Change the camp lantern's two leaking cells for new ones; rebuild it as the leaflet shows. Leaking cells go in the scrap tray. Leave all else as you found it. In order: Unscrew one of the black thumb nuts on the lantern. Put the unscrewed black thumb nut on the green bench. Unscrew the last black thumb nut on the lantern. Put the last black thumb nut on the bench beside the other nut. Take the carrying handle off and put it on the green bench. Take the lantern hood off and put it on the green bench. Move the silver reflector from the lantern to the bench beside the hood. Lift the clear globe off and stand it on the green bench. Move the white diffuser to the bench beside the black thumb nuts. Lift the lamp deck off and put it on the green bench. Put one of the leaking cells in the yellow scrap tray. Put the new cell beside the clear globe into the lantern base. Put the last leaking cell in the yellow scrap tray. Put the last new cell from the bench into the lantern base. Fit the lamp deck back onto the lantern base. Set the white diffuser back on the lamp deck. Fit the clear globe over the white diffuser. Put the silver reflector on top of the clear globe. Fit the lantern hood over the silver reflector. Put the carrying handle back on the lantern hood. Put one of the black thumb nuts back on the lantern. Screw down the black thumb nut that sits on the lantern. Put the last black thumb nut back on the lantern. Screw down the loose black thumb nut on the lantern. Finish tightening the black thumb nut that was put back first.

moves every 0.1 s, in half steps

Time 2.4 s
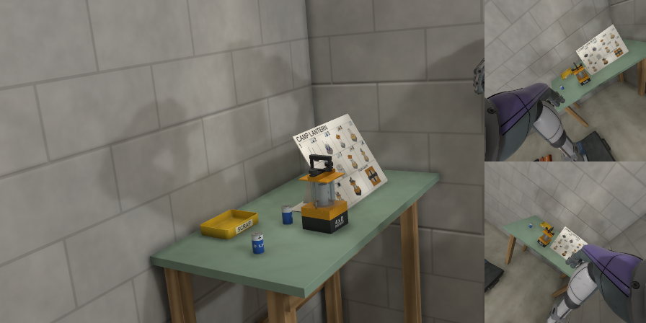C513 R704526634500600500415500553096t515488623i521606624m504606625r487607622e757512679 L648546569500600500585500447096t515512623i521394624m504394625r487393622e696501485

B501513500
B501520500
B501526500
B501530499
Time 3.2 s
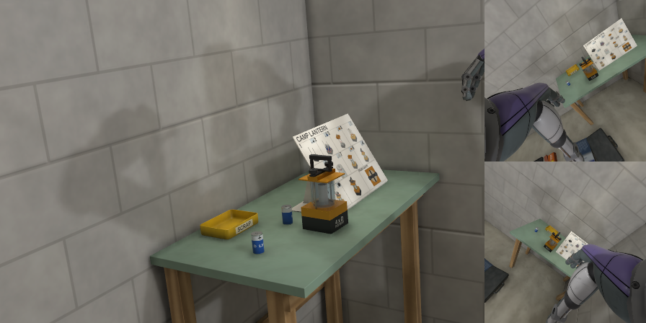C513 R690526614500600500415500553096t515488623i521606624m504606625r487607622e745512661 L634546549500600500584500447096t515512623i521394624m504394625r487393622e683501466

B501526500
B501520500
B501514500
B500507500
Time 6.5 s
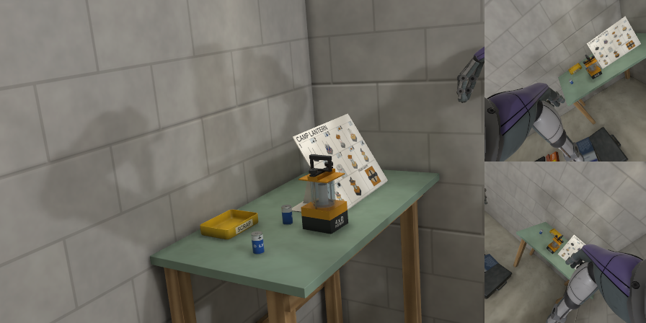C513 R699522621500600500410499543096t515488623i521606624m504606625r487607622e762510659 L630546542500600500584500447096t515512623i521394624m504394625r487393622e678500458

R569494572498484500500e591546523
R568492567500484500500e578548517
R567490569500484500500e574544509
R567496569500484498500e569544504
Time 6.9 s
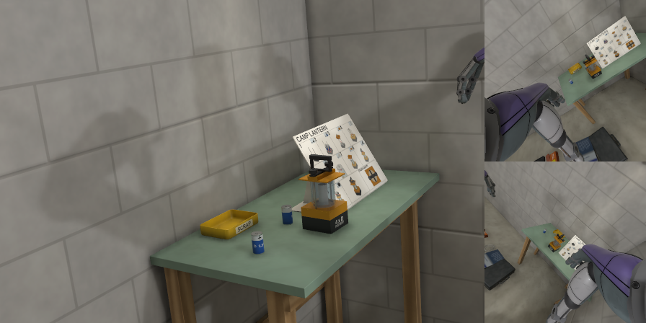C513 R714520636499600500405499531096t515488623i521606624m504606625r487607622e781521663 L630546542500600500584500446096t515512623i521394624m504394625r487393622e678501458

R564500567500484498500e564540499
R557504559500486498500e553540499
R541508546500490498500e542532497
R525510528500494500500
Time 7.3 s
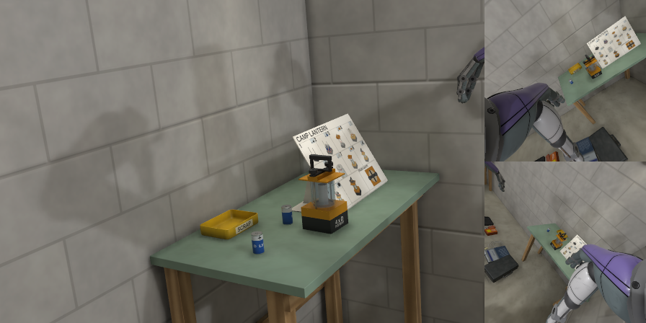C513 R725522648500600500403500522096t515488623i521606624m504606625r487607622e793529662 L630546542500600500584500446096t515512623i521394624m504394625r487393622e678501458

R512508513500496500500
hold
hold
hold
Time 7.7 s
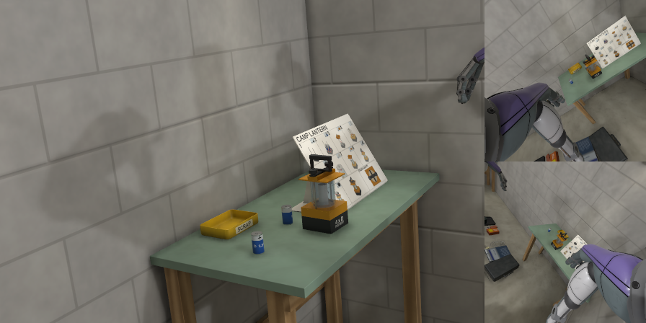C513 R726522649500600500402500521096t515488623i521606624m504606625r487607622e795530662 L630546542500600500584500446096t515512623i521394624m504394625r487393622e678501458

R500500500 B502499501
B506496504
B513492509
B520488514
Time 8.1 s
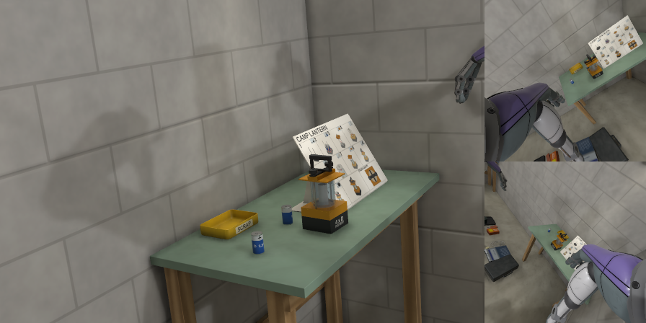C513 R723522652500600500402500519096t515488623i521606624m504606625r487607622e792530665 L629546543500600500585500448096t515512623i521394624m504394625r487393622e677501460

B527484518
B532480522
B538477526
B543474530
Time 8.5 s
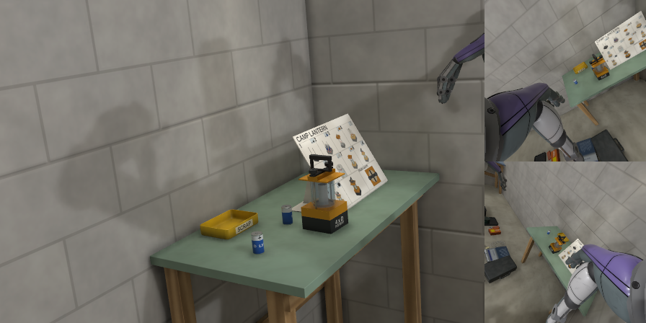C513 R707522665500600500401500512096t515488623i521606624m504606625r487607622e777530682 L621546551500600500589500454096t515512623i521394624m504394625r487393622e676501470

B548472533
B552470535
B556467538
B558466539
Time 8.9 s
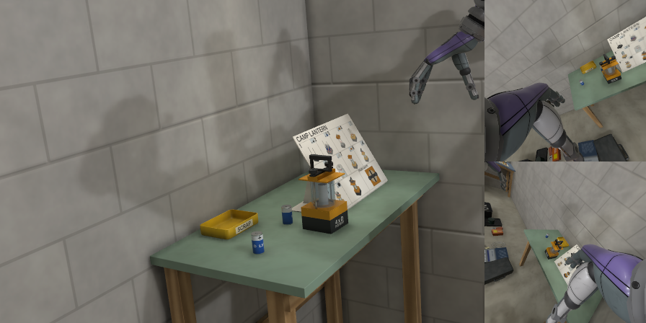C513 R681522684500600500400500501096t515488623i521606624m504606625r487607622e750530707 L608546560500600500593500464096t515512623i521394624m504394625r487393622e672501485

B560465540
B561465541
B560466541
B560466541
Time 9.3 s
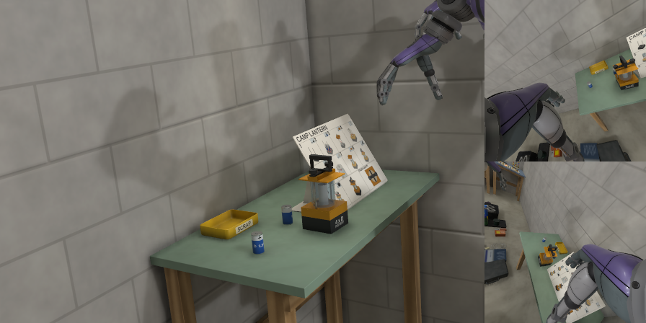C513 R649522701500600500401500489096t515488623i521606624m504606625r487607622e714530733 L592546569500600500597500476096t515512623i521394624m504394625r487393622e665501503

B559466540
B557467538
B553469536
B550471534
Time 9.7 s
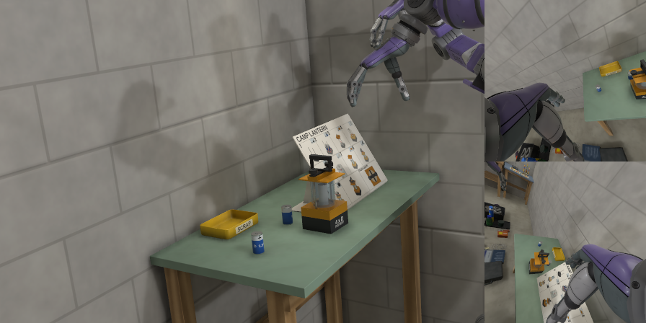C513 R617523714500600500403500477096t515488623i521606624m504606625r487607622e678530753 L576546576500600500599500488096t515512623i521394624m504394625r487393622e656501519

B545473531
B541475528
B535479525
B529483520
